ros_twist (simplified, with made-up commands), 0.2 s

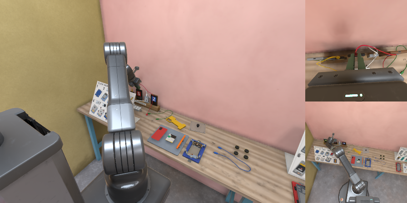R 716 451 166, 57 -1 -82, 0 -100 1, 8. Base. Camera -160 -235 711, 72 45 -52, 54 -84 2

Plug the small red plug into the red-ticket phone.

twist: {linear: {x: 0.001, y: -0.003, z: -0.010}, angular: {x: 0.00, y: 0.01, z: 0.00}}
gripper: {position: 0.023}
cmd_vel: {linear: {x: 0.000, y: 0.000}, angular: {z: 0.00}}
